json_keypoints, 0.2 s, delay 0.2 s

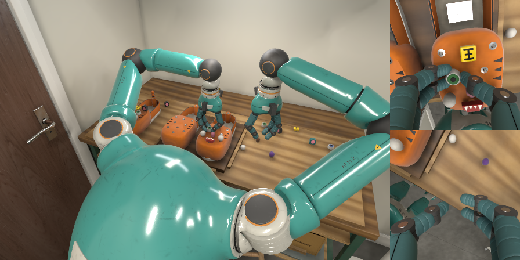R 378 -100 189, 1 0 -100, 74 -68 0, 16, tips 0 -17 145, 12 16 146, -12 16 147. L 392 100 116, 1 0 -100, 1 -100 0, 10, tips 0 14 145, 12 -13 146, -12 -14 146. Base. Camera -213 -284 678, 62 47 -62, 58 -81 -3
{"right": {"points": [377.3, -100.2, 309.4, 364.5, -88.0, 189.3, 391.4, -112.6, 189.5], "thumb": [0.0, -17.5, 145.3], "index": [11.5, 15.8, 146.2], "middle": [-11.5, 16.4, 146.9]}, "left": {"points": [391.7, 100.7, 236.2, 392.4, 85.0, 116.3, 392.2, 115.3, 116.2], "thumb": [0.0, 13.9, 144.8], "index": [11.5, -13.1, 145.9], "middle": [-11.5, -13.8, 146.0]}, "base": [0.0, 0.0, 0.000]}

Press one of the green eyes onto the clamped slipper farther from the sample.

{"right": {"points": [378.7, -100.4, 309.5, 365.8, -88.2, 189.4, 392.7, -112.8, 189.6], "thumb": [0.0, -17.6, 145.2], "index": [11.5, 15.5, 146.1], "middle": [-11.5, 16.5, 146.9]}, "left": {"points": [392.4, 100.1, 239.5, 392.3, 89.8, 119.5, 392.2, 109.8, 119.5], "thumb": [0.0, -6.9, 135.0], "index": [11.5, 2.6, 139.5], "middle": [-11.5, 3.1, 139.4]}, "base": [0.0, -0.1, 0.000]}
